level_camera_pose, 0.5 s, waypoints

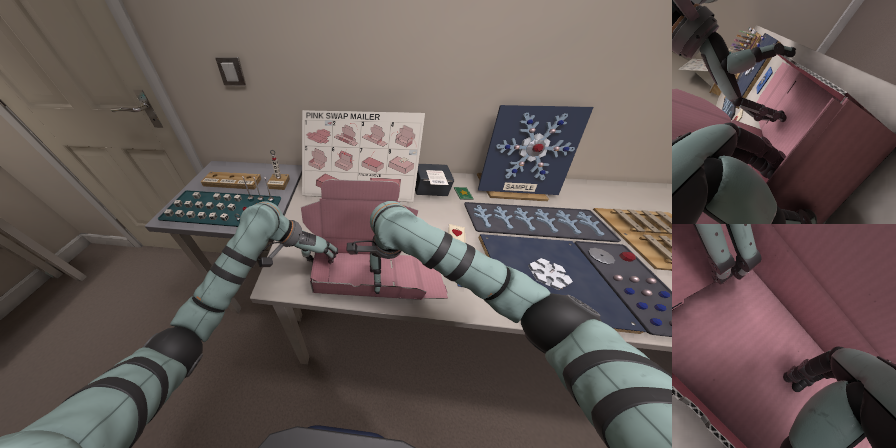R 91 499 305, -2 89 -45, 6 45 89, 81, tips 13 -7 102, 18 88 104, 4 89 105. L -50 501 368, 12 98 16, -99 12 3, 33, tips 13 -18 104, 18 -64 106, 4 -64 105. Base. Camera 535, -1 70 71, 100 2 0
R523625326498589455506545589081t500500500i500500500m500500500 L487625342512598516401512503033t500500500i500500500m500500500 B500500500

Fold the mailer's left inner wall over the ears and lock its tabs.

R523627326497587452505549587080t499501500m501523494 L487628344486593533401486496010t500492499i499509499m500504499
